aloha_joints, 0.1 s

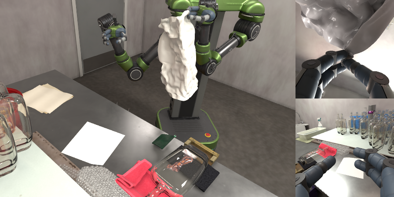R joints 81 37 122 110 -103 74, 375 -598 1073, 98 -15 -12, -15 -99 -1, 30, tips 0 -24 145, 12 23 147, -12 23 146. L joints -60 58 113 -45 -91 -74, 486 -293 1223, 60 -80 0, 78 58 -21, 0, tips 0 4 146, 12 -4 147, -12 -2 147. Torso joints 335. Camera 1350 -570 1403, -83 13 -55, 11 99 7
[-1.046, 1.005, 1.971, -0.792, -1.590, -1.290, 0.00, 0.000, 0.004, 0.146, 0.012, -0.004, 0.147, -0.012, -0.002, 0.147, 1.418, 0.637, 2.122, 1.915, -1.799, 1.291, 0.24, 0.000, -0.024, 0.145, 0.012, 0.023, 0.147, -0.012, 0.023, 0.146, 0.335]

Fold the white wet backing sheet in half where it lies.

[-1.029, 1.062, 1.851, -0.735, -1.527, -1.261, 0.00, 0.000, -0.020, 0.131, 0.012, 0.015, 0.137, -0.012, 0.017, 0.137, 1.442, 0.726, 2.080, 2.038, -1.745, 1.291, 0.24, 0.000, -0.024, 0.145, 0.012, 0.022, 0.146, -0.012, 0.023, 0.146, 0.335]
